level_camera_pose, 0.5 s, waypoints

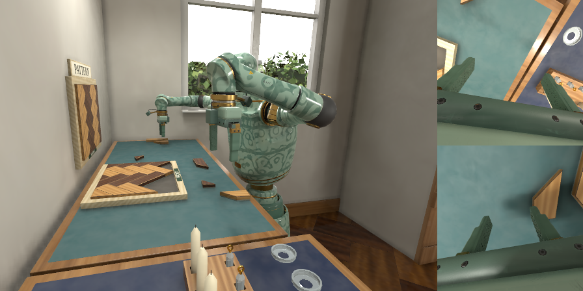R -358 296 1553, -1 100 -1, -39 1 92, 63. L 16 165 641, 1 100 0, 44 0 -90, 110. Base. Camera 378, 1 23 97, 100 -3 0
R411574638499600499461501592063 L504541410501600500544500410110 B500500500

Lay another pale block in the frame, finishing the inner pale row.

R408579656499600499471500596063
